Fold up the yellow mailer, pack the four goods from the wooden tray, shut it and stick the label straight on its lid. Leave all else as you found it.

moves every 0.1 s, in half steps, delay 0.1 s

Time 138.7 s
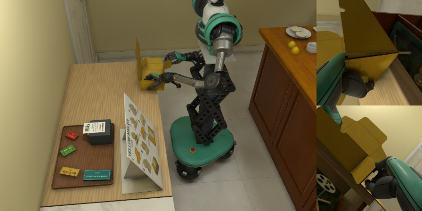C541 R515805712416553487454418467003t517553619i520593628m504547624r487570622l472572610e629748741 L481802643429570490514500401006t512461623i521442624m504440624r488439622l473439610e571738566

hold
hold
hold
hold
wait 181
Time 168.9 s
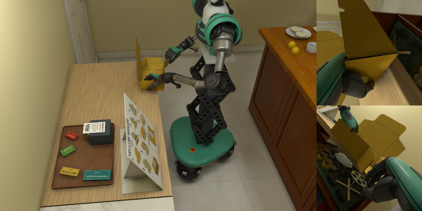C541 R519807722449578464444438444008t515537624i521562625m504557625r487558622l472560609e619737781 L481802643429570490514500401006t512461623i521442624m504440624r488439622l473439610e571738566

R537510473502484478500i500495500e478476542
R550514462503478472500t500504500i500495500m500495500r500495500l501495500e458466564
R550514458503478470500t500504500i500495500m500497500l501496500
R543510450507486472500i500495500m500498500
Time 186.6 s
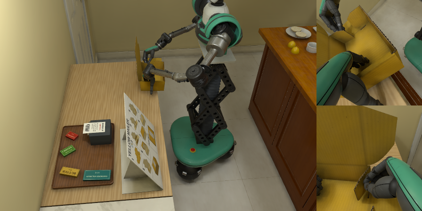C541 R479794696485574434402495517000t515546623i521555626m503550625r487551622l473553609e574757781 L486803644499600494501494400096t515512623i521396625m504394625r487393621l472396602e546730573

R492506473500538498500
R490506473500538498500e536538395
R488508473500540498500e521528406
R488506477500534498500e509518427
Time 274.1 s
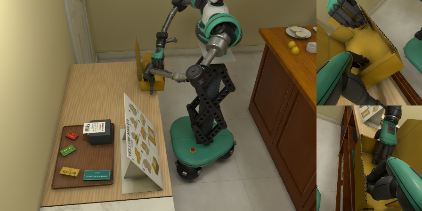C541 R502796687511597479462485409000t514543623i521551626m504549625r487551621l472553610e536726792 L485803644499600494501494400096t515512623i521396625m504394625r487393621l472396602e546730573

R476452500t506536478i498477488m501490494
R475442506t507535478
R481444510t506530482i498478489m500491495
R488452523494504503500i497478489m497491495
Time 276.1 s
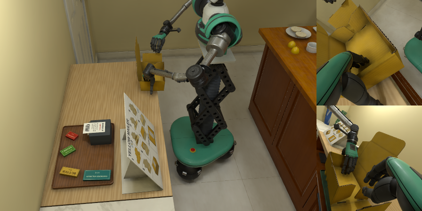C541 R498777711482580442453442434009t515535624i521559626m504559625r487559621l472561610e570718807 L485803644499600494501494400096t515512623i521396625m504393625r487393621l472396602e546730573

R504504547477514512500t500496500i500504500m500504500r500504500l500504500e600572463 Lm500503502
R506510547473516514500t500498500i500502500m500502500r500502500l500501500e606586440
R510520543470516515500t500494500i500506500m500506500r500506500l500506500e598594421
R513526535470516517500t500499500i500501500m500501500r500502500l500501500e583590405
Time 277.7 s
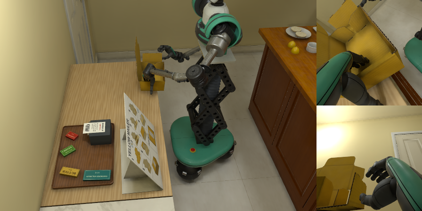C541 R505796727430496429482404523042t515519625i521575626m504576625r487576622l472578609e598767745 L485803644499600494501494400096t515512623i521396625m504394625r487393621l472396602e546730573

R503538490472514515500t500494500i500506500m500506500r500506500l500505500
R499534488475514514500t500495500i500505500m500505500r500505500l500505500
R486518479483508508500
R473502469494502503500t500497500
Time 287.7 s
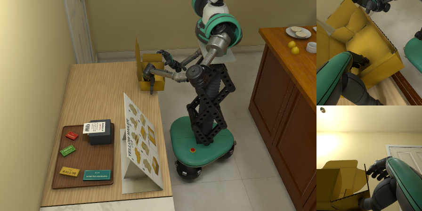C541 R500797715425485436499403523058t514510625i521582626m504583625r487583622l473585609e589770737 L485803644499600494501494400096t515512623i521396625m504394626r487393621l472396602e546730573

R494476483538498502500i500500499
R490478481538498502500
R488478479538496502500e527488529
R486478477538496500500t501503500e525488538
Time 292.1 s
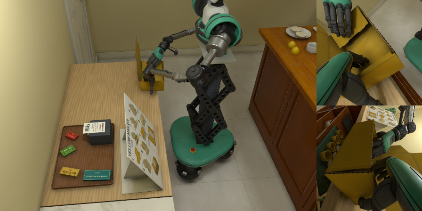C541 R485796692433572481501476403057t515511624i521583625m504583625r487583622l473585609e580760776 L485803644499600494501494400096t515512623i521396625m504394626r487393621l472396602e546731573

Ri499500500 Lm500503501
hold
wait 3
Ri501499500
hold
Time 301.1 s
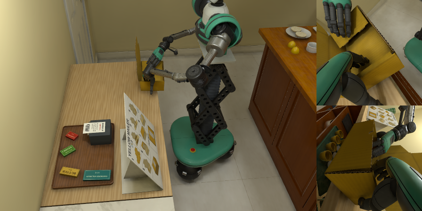C541 R485796692433572481501476403057t515511624i521583625m504583625r487583622l473585609e580760776 L485803644499600494501494400096t515512623i521396625m504393625r487393621l472396602e546731573

R497498492505532494500
R496498496509532493500
R496500500511530491500t500502501i499499501 Lm500503502
R496500504511530491500
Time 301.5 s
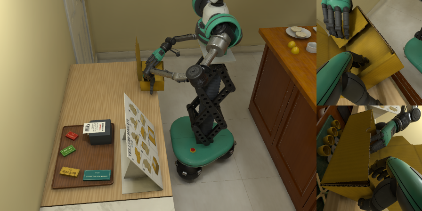C541 R485796691434575497481479404058t515509624i521583625m504583625r487583622l473585609e590766760 L486803644499600494501494400096t515512623i521396625m503394625r487393621l472396602e546731573

R495500506509532491500e523508430
R495500506507532491500i500497500e511504447
R495500508505532492500t501505500i500500499m500499500r500496500l500496500e508502453 Lm500503502
R495500508505530494500t501507499i500499499m500498499e508500457
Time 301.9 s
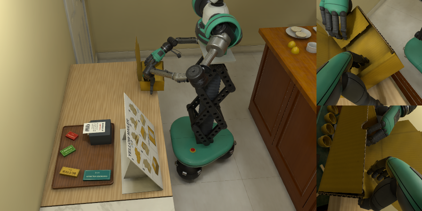C541 R484796693441579515459487410057t515511625i520584626m504583625r487583622l473585609e595769745 L486803644499600494501494400096t515512623i521396625m504393625r487393621l472396602e546731573

R497500506502520496500t501507499i500498499e505500472
R498500502t500505499i500497500m500496500r500497500l500497500
Rt500504500i500496500m500495500r500497500l500497500
Rm500494500l500497500
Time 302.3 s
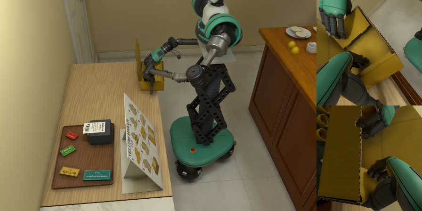C541 R484796695446581524446489417051t515517624i521583625m504583625r487579622l473581609e596769740 L485803644499600494501494400096t515512623i521396625m504393626r487393621l472396602e546730573

Rt501502500r500498500
Rt501501500i500499500m500496500
Rt501500500 Lm500503501
Rt501499500
hold
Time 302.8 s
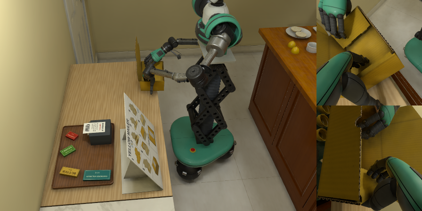C541 R484795694446580524446489416050t515516624i521581625m504581625r487576622l473578609e596769740 L485803644499600494501494400096t515512623i521396625m504394625r487393621l472396602e546730573

Rt500499500i500501500
hold
Rm500498500
hold
hold
Rt501500500
hold
hold
hold
hold
hold
hold
hold
hold
hold
hold
hold
hold
hold
hold
Lm500504502
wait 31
Lm501503502
hold
hold
hold
hold
hold
hold
hold
Lm500504501
hold
hold
Lm500504502
hold
hold
R498502502502490502500e486500537
R495504506502474504500
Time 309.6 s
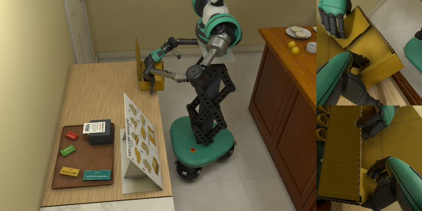C541 R484795694446580524446489416051t515515624i521582625m504581626r487576622l473578609e596769740 L485803644499600494501494400096t515512623i521396625m504394625r487393621l472396602e546731573

R495506510501466506500t500499500r500501500l500501500 Lm500504502
R495506512499464506500m500499500r500503500l500503500
R495504510497462506500t500498500i501498500m500501500r500505500l500505500
R495504508497462506500t500500501i501500500m500499499r500502500l500502500
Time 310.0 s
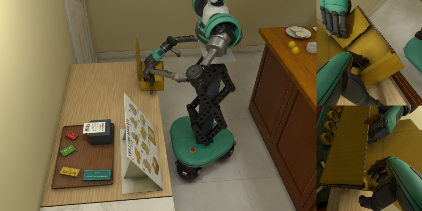C541 R484796695438578512466488407052t515515624i520583625m504580626r487577622l473579609e589767758 L485803644499600494501494400096t515512623i521396625m504394625r487393621l472396602e546730573

R493504505497464508500t500505500i500497500m501498499r500497500l500497500
R493504505497464506500t500509500i500496500
R493506509504472504500t500508499m500498500
R495508512514480501500t500506499i500495500m500498500r500498500l500498500
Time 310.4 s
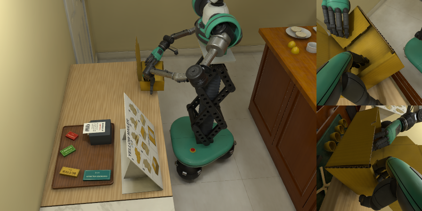C541 R483797696434574494492485401048t515518624i520583625m504579625r487577622l473579609e577759778 L485803644499600494501494400096t515512623i521396625m504394625r487393621l472396602e546730573

R493508507524488500500i500494500m500497500r500498500l500498500
R492508503528496501500t500503500i500494500r500498500l500498500 Lm499503501
R490506501520500500500i501494500m500498500r500498500l500498500
R488502499t500504500i501494500m500497500r500498500l500498500
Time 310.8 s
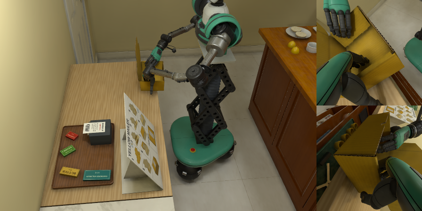C541 R482798697433574499502500400039t515524623i520580625m504576625r487574622l473576609e571757780 L485803644499600494501494400096t515512623i521396625m504394625r487393621l472396602e546730573

R490502501496500500500t500505499i500493499m500497500r500497500l500497500 Lm500504502
R494500501486500501500t500506499i500493499m500496500l500497500
R496498504480500500500t501507499i500492499m500496500r500497500l500497500
R497494506478500500500t501506499i500492500m500496500l500497500
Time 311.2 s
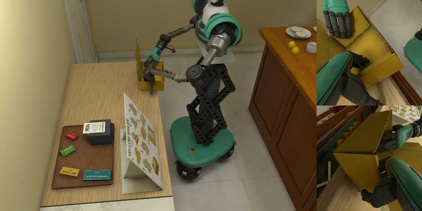C541 R480799697433574498502499400031t515529623i521577625m504573625r487571622l472573609e570757780 L485803644499600494501494400096t515512623i521396625m504393625r487393621l472396602e546730573

R497496506490500499500t501507498i500491499m500496499r500497500l500497500
R498500502506500501500t500506498i499491499m500495499r500497500l500497500e503508490
R498502500518500500500t499489502i500496500m500499500r500501500l500502500
R498504498522500500500t499487503i500497500m500499501l500502500
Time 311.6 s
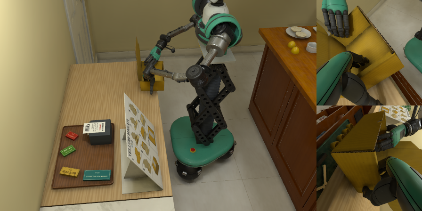C541 R480798697433574493502492400019t516536621i521572625m504570625r487568622l472570609e570756782 L485803644499600494501494400096t515512623i521396625m504394625r487393621l472396602e546730573

R498504500516500500500t499488503i500496500r500502500
R498504500t500497501i500498500r500499500l500499500
R498502500496500500500t500505500i500499500m500495500r500495500l500495500
R498502502488500501500m500499500
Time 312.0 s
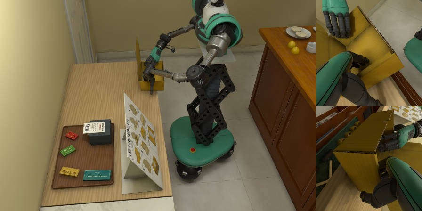C541 R480798697433574501502503400031t515524624i521571626m504569626r487570622l472572609e570758779 L485803644499600494501494400096t515512623i521396625m504393625r487393621l472396602e546731573

R498498504480500500500t500505500i500500499r500495500l500495500
R497494506474500500500t500504500r500495500l500495500 Lm500504502
R497492506480500500500t500503500i500499500r500495500l500494500
R497492506t500504500i500501500m500499499r500500499l500494500
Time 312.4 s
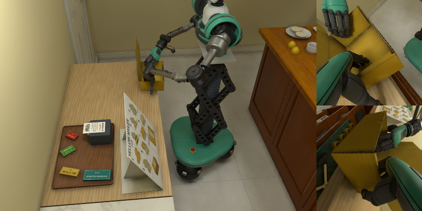C541 R480798697433574491502490401026t515530624i521573625m504569626r487565622l472565609e570756782 L485803644499600494501494400096t515512623i521396625m504393625r487393621l472396602e546731573

R496496504502500498500t500504500l500494500
R494498501512502497500r501499499l500494500
R494500499518502498500t500504500r501499500l500494500
R494502499518500498500t499504500i500500501m500499500
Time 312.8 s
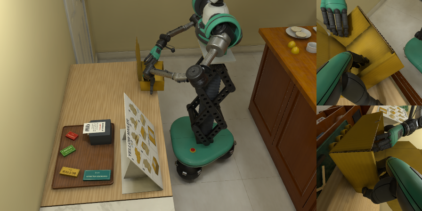C541 R480797698434575492502491400023t516535624i521574625m504570626r487566622l472558610e570755783 L485803644499600494501494400096t515512623i521396625m504393625r487393621l472396602e546730573

R496504502512500499500i500501500 Lm500505501
R496502502i500499500r500501500l500501500
Rt502516494i500489498m500494498l500515500
Rt504530484i499481495m500490496
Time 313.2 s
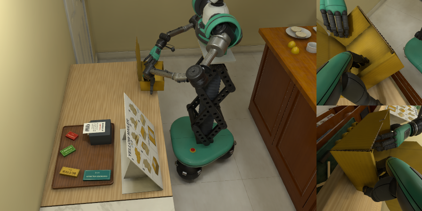C541 R480797698434575499502500400020t515538625i521576626m504571626r488566622l472554609e569757780 L485803644499600494501494400096t515512623i521396625m504394625r487393621l472396602e546731573

R498502500t506537477i499477493m500487495r500498499 Lm501504502
Rt505533480i499480494
Rt504526486i500484496m501490497r500495498
Rt504527486m501489497l500499500
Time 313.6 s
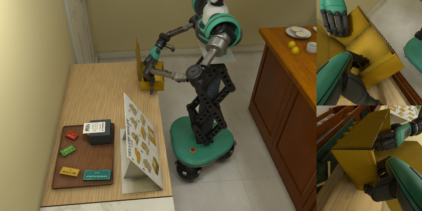C541 R480797698434575498502500400013t515542623i521572625m504569625r487565621l472569610e568757780 L485803644499600494501494400096t515512623i521396625m504394625r487393621l472396602e546731573

Rt505531482i500481495m501488496
Rt505535479i499479494m500487496
Lm500504502
R500498498
R498496498i500480494
R498494498 Lm500503502
hold
R498492498
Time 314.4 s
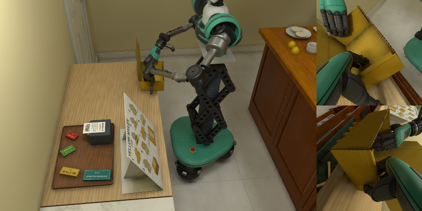C541 R480797698435576498502500400013t515542623i521571625m504568625r487565621l472568610e568757780 L485803644499600494501494400096t515512623i521396625m504394625r487393621l472396602e546731573

Lm499503502
hold
hold
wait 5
Lm499502502
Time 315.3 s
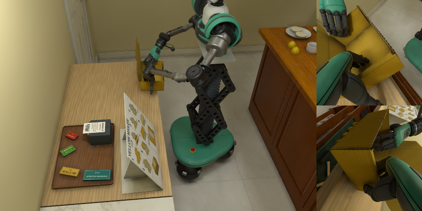C541 R480796698434575498502500400013t515542623i521571625m504568625r487565621l472568610e568757780 L485803644499600495501495400096t515512623i521396625m504394625r487393621l472396602e546730573

Rt504534480
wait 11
Lm499501501
hold
hold
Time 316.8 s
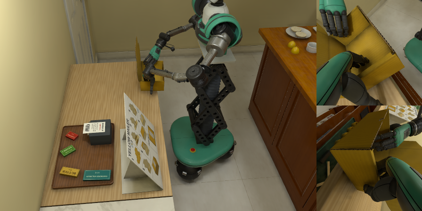C541 R480796698434575498502500400013t515542623i521571625m504568625r487565621l472568610e568757780 L485803644499600495501495400096t515512623i521396625m504394625r487393621l472396602e546730573

hold
hold
hold
hold
hold
hold
Lm500501502
Rt503534481m501487495r501496499
hold
hold
hold
hold
hold
Lm499501501
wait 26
Lm499502502
hold
hold
hold
hold
hold
hold
hold
hold
Lm499501501
hold
hold
hold
hold
Lm499501502
hold
hold
Rt502533481m500486494
hold
hold
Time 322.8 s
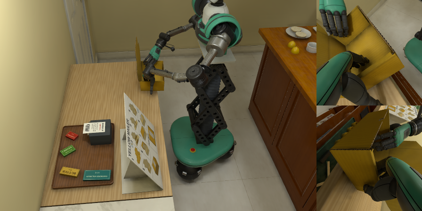C541 R480796698434575499502500400013t515542623i521571625m505568625r488565621l472568610e568757780 L485803644499600495501495400096t515512623i521396625m504394625r487393621l472396602e546730573

hold
hold
hold
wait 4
Lm499501501
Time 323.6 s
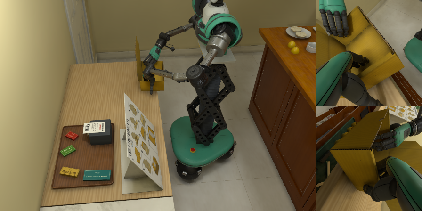C541 R480796698434575499502500400012t515542623i521570625m504568625r488565621l472568610e568757780 L485803644499600495501495400096t515512623i521396625m504394625r487393621l472396602e546730573

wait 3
R500498500494500499500
R500496502488500499500 Lm500501501
R500496504484500499500e509490513
R500496504484500500500
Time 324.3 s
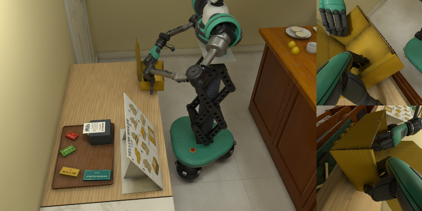C541 R480796698435576494502494400012t515542623i521570625m504568625r488565621l472568610e568756782 L485803644499600495501495400096t515512623i521396625m504393625r487393621l472396602e546730573

R500498504484500500500
R497498506484500500500 Lm499502502
hold
R498496504
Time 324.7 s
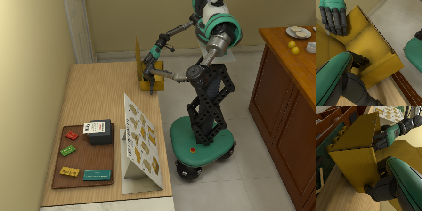C541 R480796698435575486502484401011t514542623i522569625m504568625r488567622l472568610e569754785 L485803644499600495501495400096t515512623i521396625m504392625r487393621l472396602e546730573

hold
Rt504532482r500493498 Lm499503502
R500496502498502500500
hold
Lm499504502
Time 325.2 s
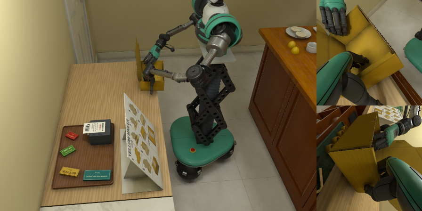C541 R480796698435575486502483401011t514542623i522569625m504568625r488567622l472568610e569753785 L485803644499600495501495400096t515512623i521396625m504392625r487393621l472396602e546730573

hold
Lm500505503
hold
Rt505531482r501492498
hold
Lm499505502
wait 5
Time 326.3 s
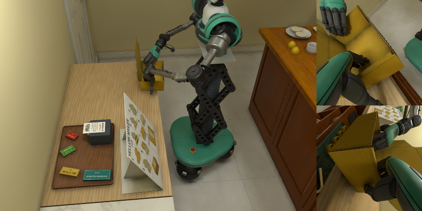C541 R480796698435575486502483401011t514542623i522569625m504568625r488567622l472568610e570753785 L485803644498600495501495400096t515512623i521396625m504393626r487393621l472396602e546730573

hold
Lm499505501
hold
Rt506531483r500492497 Lm499506501
hold
Lm500506502
hold
Lm500506503
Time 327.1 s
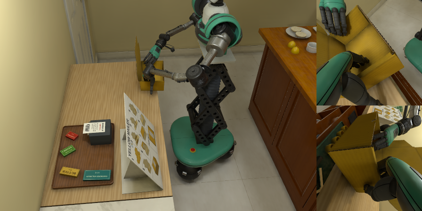C541 R480796699435575486502483401011t515542623i522568625m505568625r488567621l472568610e569753785 L485803644499600495501495400096t515512623i521396625m504393624r487393621l472396602e546730573

hold
hold
hold
hold
